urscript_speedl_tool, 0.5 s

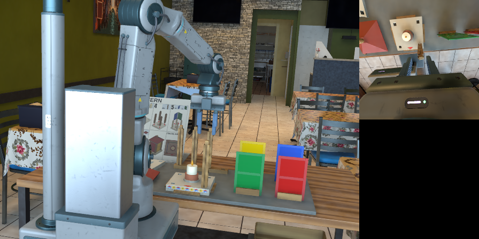R 104 274 1355, 1 100 1, 98 -1 -22, 38. Base. Camera 504, 1 17 98, 100 -5 0

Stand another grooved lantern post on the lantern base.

speedl(in_tool([0.187, -0.106, -0.014, 0.01, -0.01, 0.00]), a=5)
rq_move(155)
set_base([0.000, 0.000, 0.000])
